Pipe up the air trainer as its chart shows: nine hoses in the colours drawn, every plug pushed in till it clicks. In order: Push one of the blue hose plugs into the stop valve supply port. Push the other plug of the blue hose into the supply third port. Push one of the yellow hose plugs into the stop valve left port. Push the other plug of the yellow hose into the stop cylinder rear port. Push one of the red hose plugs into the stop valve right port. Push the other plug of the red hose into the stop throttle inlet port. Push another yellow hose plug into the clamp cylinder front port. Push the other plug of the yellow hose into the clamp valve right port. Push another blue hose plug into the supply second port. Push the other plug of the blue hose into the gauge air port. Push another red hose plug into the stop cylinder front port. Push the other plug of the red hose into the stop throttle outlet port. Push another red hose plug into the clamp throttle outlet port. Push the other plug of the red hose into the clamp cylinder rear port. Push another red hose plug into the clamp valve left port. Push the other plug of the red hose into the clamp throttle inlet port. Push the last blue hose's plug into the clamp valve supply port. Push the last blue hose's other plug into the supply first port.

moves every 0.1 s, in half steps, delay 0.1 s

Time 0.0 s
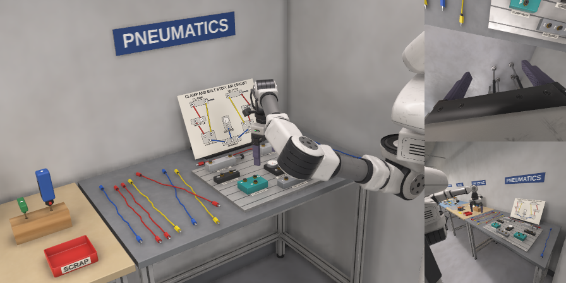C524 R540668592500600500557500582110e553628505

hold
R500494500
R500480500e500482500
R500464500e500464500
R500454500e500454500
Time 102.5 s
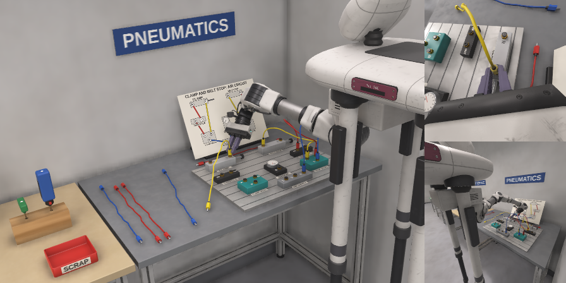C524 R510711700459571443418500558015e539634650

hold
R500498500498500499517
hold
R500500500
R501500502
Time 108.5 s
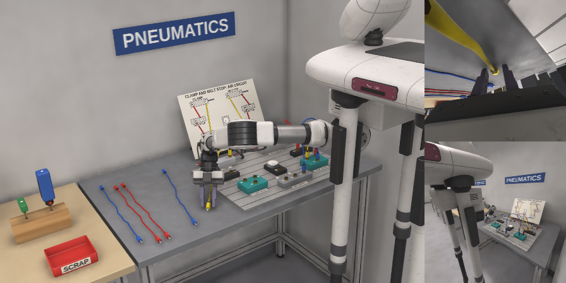C524 R487725613494584445599500489028e520637570

hold
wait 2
R500498500
R500490500
R500482500
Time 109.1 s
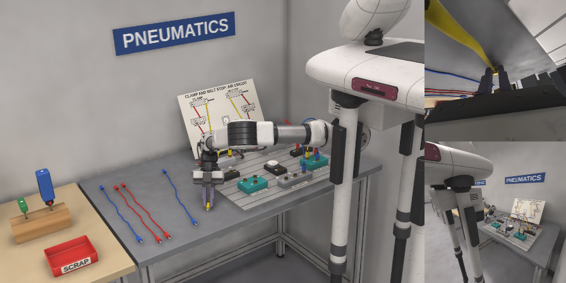C524 R487725613494584445599500489015e520637570

R500474500
R500476500
hold
hold
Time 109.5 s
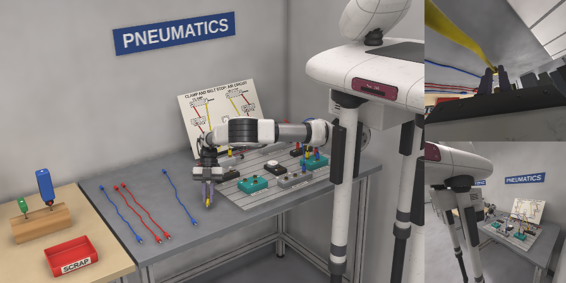C524 R487721614494584445599500489015e521635569

hold
R500492500
R501482502502502501500
R510466509511504499500
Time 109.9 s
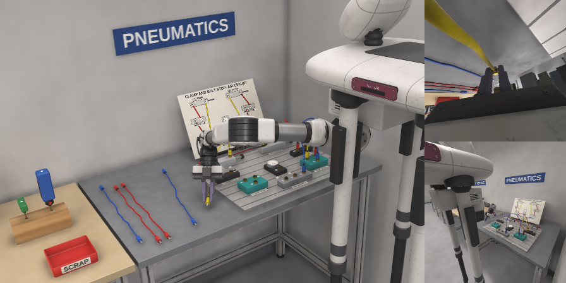C524 R487719614494584445599500489015e521634569

R521452516521506497500
R535440526533508494500
R550434538546512491500e536482421
R567438553557516486500
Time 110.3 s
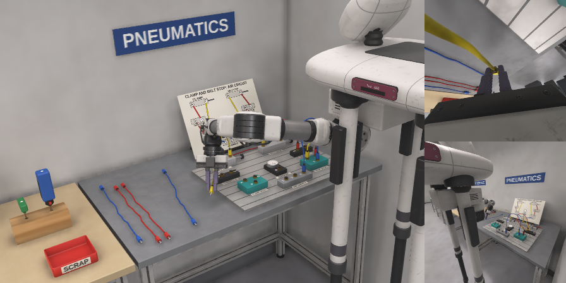C524 R492709618493592462599500483015e525628561

R582448563567520483500
R594466575572522480500
R601480579573522476500
R601494581569520473500e530614434
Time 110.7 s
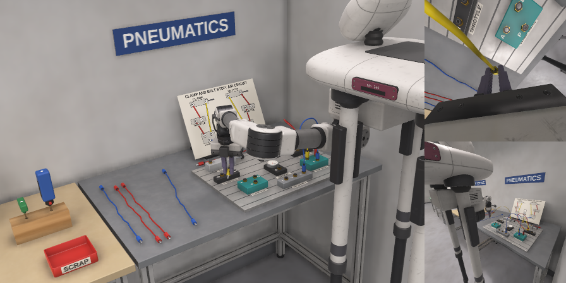C524 R510699632503600509595500469015e534633542

R596502575565520472500
R582512565556516476500
R565518552543512478500
R546522537529510485500
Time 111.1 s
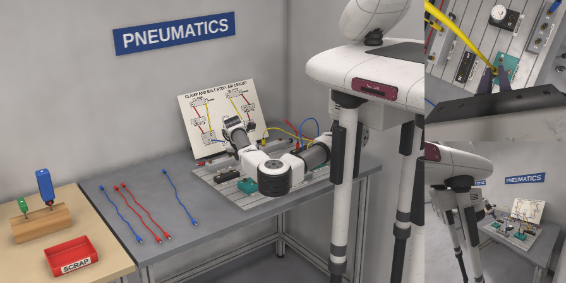C524 R530701647525583551590500456015e541661531

R527524522517506490500
R512522509507502496500
R503514503
R500508500
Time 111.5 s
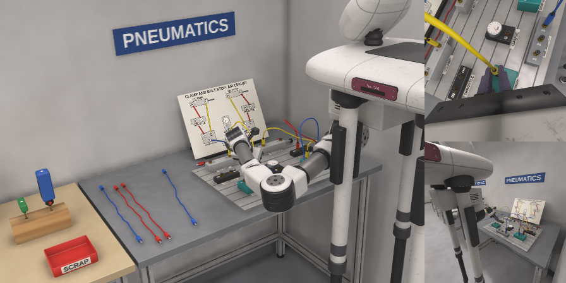C524 R533705650530577556588500453015e542668531

hold
hold
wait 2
R501506498e504514499
R499514498e507518496
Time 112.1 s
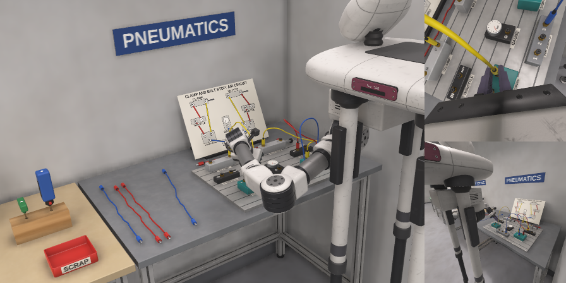C524 R533706650530577556589500453015e542669531

R499516498e505512497
R499516498e502506499
R500516500e502506499
R500514500
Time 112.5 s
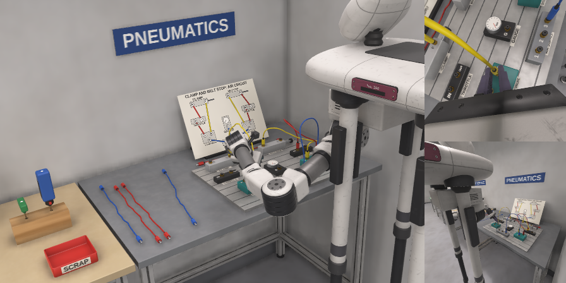C524 R533709650530577556589500454015e543671531

hold
hold
hold
R500508500
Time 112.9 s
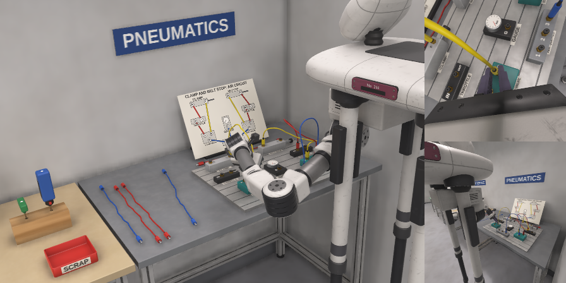C524 R533710650530577557589500454015e543671531

R500512500
R500518500
R502522501
R502528501
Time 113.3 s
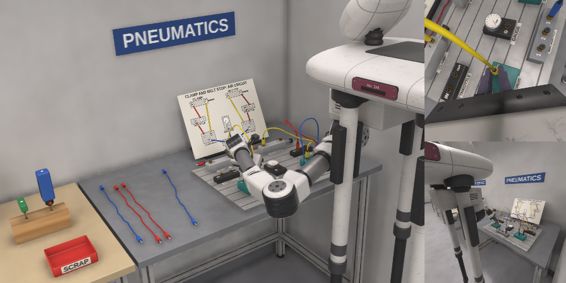C524 R533711650530576557589500454015e544672531

R500530500
R500516500
R500510500
R500502500
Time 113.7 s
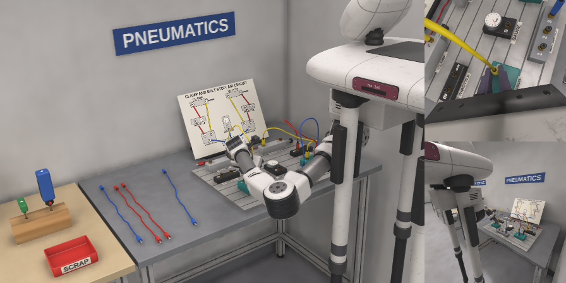C524 R533712650530576557589500454015e544673531

R500496500
hold
hold
R500498500502500501517
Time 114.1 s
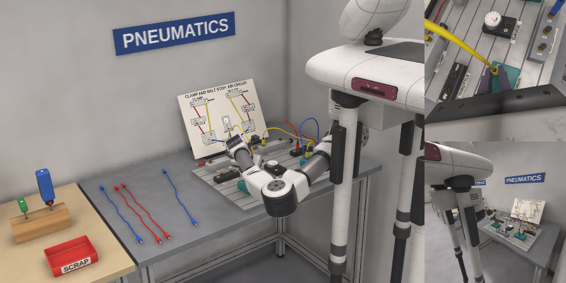C524 R533712650530578556589499454015e543672531

hold
R500500500
R501498498
R497496495
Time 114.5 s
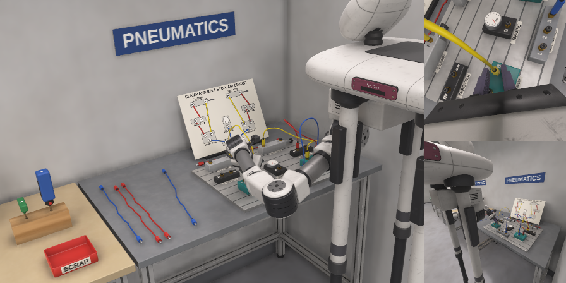C524 R533712650530577556589500454032e544672531

R494490490
R485480486498504501500
R476472483495508503500
R459462489490518506500
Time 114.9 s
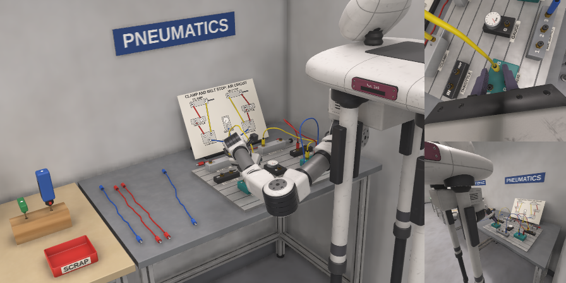C524 R531709647530578555588500452032e544670530

R444456500485532510500
R427454518476546519500
R412456535472556528500
R400462550472566536500
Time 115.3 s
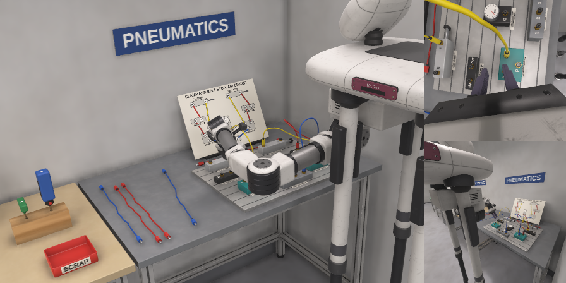C524 R515698650533589531568500427032e528654547

R391468558473572540500
R388478563477576546500
R385488565485576550500
R384496564492576552500
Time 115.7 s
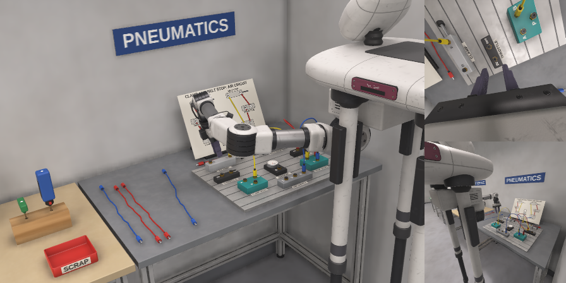C524 R492693663512599503520501402032e518640577

R382500564498574553500
R382506562505574553500
R384514562511576551500
R389528559520576549500
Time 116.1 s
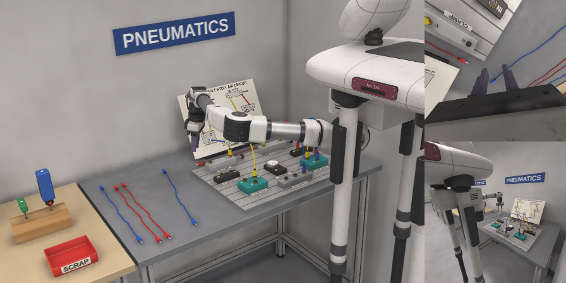C524 R468694676479597508465500406032e517639589

R393540559527576547500
R399554552532574542500
R408564550534570536500
R423570540532560527500
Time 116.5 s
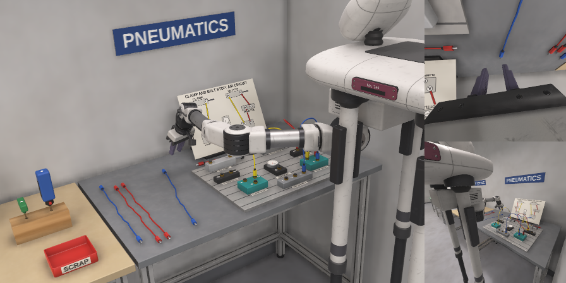C524 R449702686466586538426501433032e517649587

R440566532528548520500
R457556522521532514500
R472546513516520510500
R486532505
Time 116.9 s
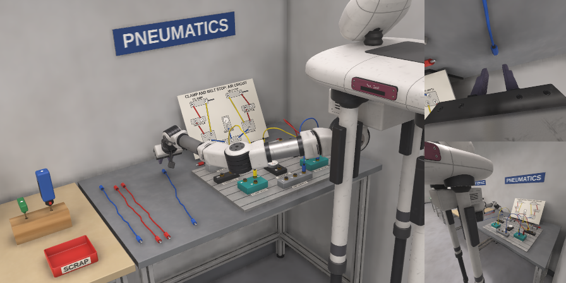C524 R438714693472573562409500459032e518667591

R494520498
R498508499
R500504500500500500500
hold
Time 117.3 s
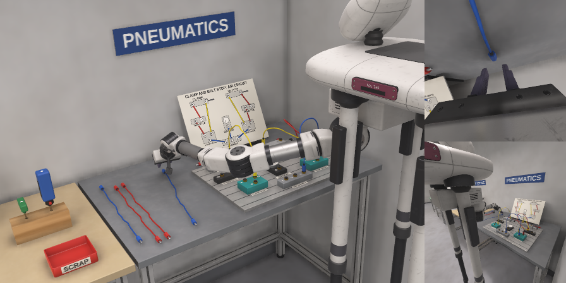C524 R437718693473571565408500461032e519671593

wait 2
R500506500
R500514500502498501500
R500524500502496501500
R500526500
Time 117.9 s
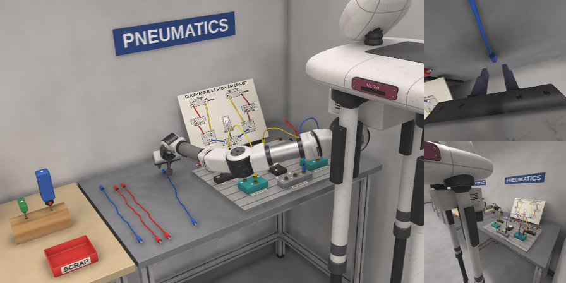C524 R437720693472571565408500460032e519673593

R500524500500498500500
R500520500
R500516500
R500510500
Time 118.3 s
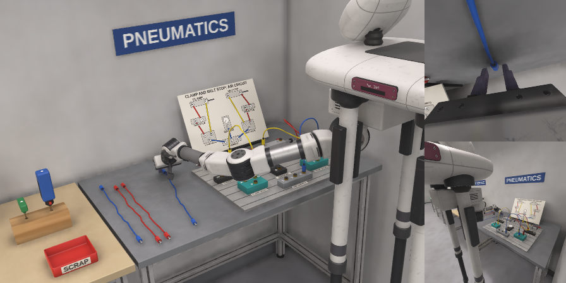C524 R437725693471570565409500459032e520675593

R500506500
hold
hold
R500500500500500500469
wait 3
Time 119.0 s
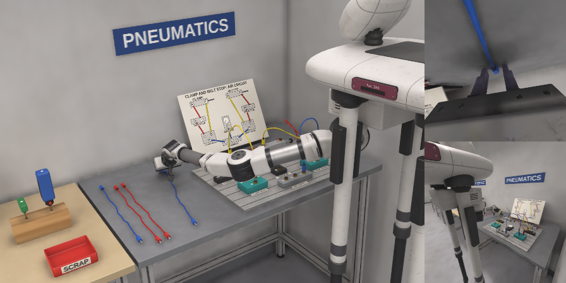C524 R437726693471570565409500459032e520675594

hold
hold
hold
hold
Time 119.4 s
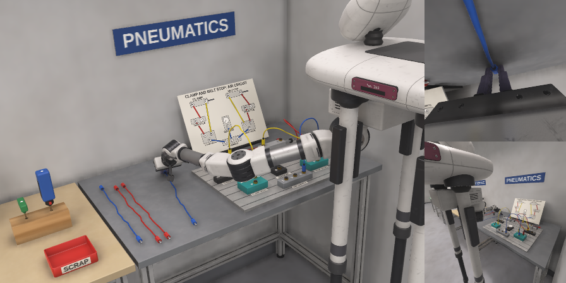C524 R437726693471570565409500459015e520675594

hold
R500494500
R500486500
R500476500
R500474500
R500482500
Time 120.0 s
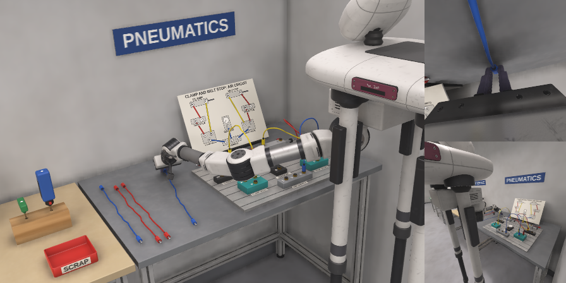C524 R437723693471570565409500459015e519674593

hold
hold
hold
R500492500
R501484498
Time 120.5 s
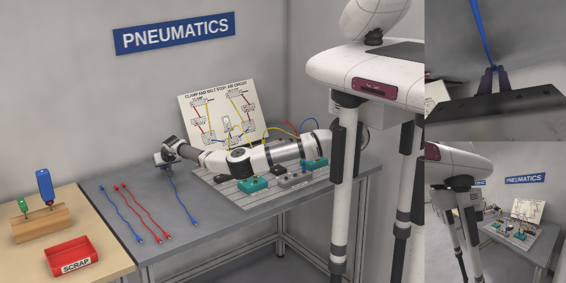C524 R437721693471570565409500459015e519673592

R506470491497498497500
R517458484493498496500
R530442473487498494500
R541434461482496491500
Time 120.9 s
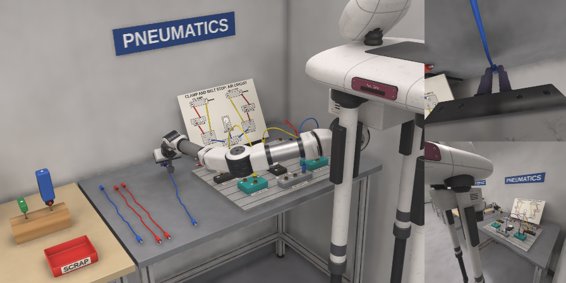C524 R439714691471573562409500458015e518666587

R553426450476494488500
R562424440473492485500
R569424434469492484500
R574426433467492483500
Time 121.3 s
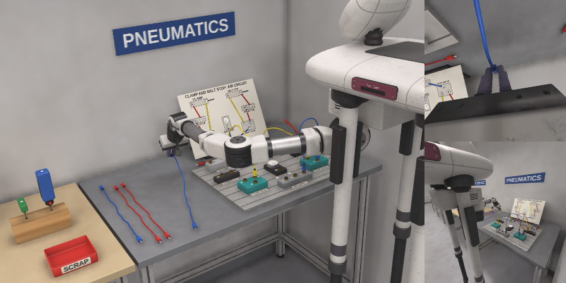C524 R451698679475585547412500453015e518650577

R579434436468492481500
R586446440470492480500e510442478
R595460445470492480500
R604472451468492481500
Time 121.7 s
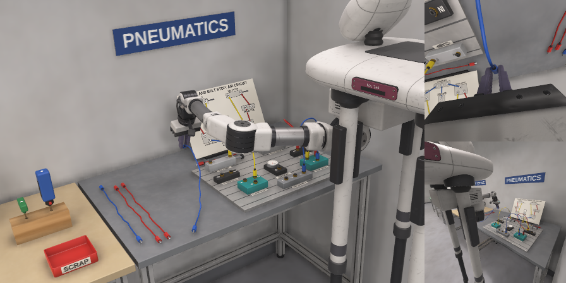C524 R466686668483594529414500449015e519640572

R613484458468492479500
R619494459471490478500
R620498460471490478500
R622500462471492478500
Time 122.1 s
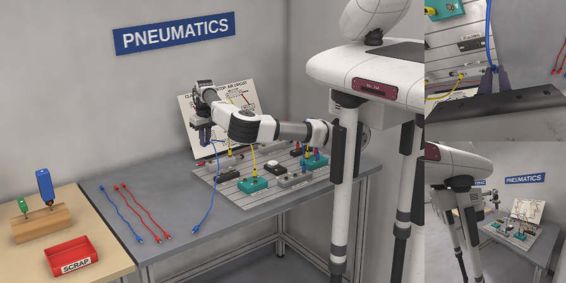C524 R492682657497600504418500442015e522629569

R622500462471492478500
R621500464471492476500
R623502466471492476500
R623508473471492476500
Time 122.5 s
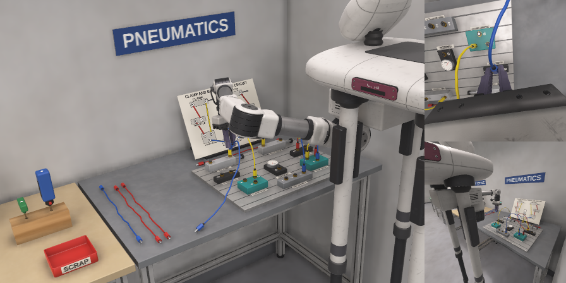C524 R517682649512598484422500438015e523625570

R621518482473490476500
R618526492474490474500
R619536503474490474500
R617544511474492474500
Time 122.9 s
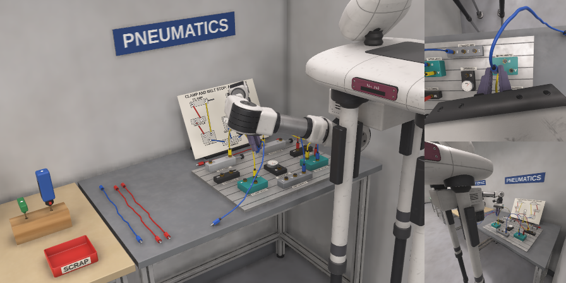C524 R539686646527591469426500433015e522625574

R612548515476492475500
R602548515479492478500
R584548512484492481500
R566548509487494486500
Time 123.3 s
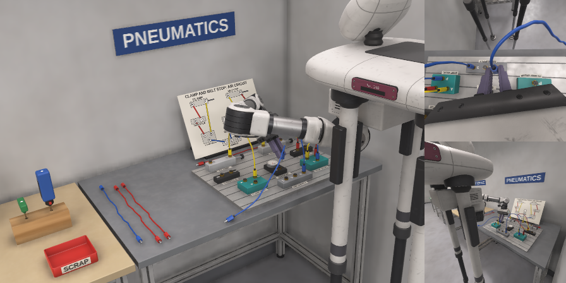C524 R562696649544578456430500429015e518633588

R544542507492496490500
R524534504495498495500
R510524503
R502514501
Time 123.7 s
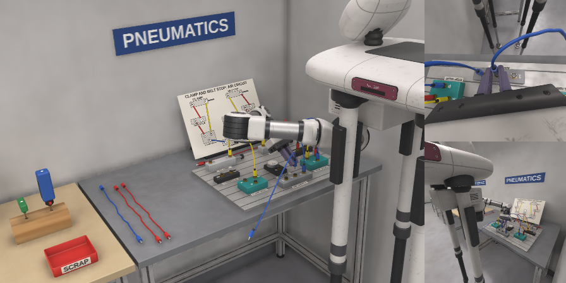C524 R572705650551571452432500427015e517641595

R500506500
hold
hold
hold
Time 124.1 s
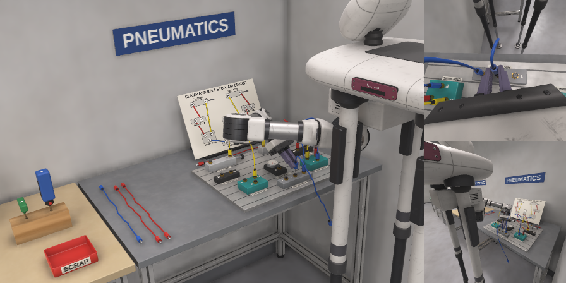C524 R573707650551571452432500427015e517642595

hold
hold
hold
hold
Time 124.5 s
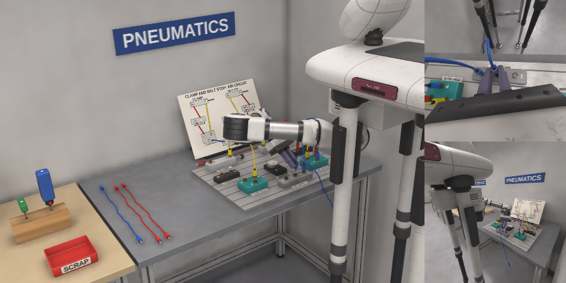C524 R573707650551571452432500427015e517642595

hold
hold
hold
hold
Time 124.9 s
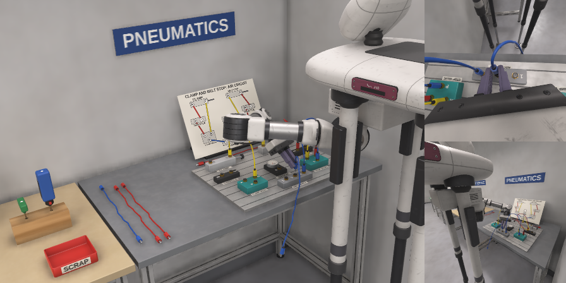C524 R573707650551571452432500427015e517642595

hold
hold
hold
hold
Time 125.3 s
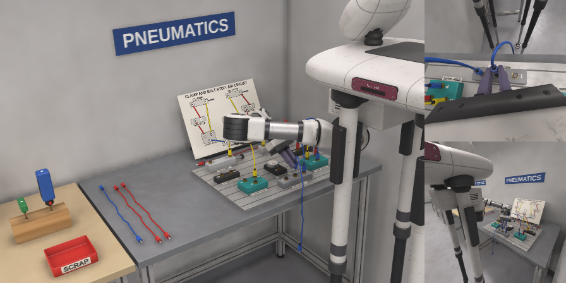C524 R573707650551571452432500427015e517642595

hold
hold
hold
hold
